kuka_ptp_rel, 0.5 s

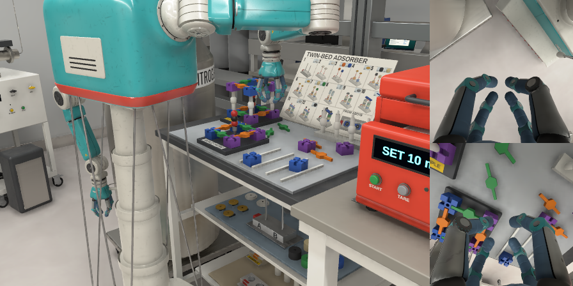R joints 69 62 -77 112 -98 78 6, 414 -254 1022, 1 0 -100, -52 -86 0, 36, tips 0 -25 123, 24 0 123, 0 25 123, -24 0 123. L joints 6 30 -89 50 -163 21 -15, 82 341 532, 0 0 -100, 0 -100 0, 20, tips 0 17 123, 17 0 123, 0 -17 123, -17 0 123. Torso joints 590. Base. Camera -755 -1005 1361, 71 62 -34, 64 -76 -4

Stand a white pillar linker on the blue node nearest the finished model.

R: PTP_REL {A1 -0.32, A2 0.89, A3 0.35, A4 -14.59, A5 4.02, A6 -1.52, A7 -34.92}
R: GRIP(35.9)
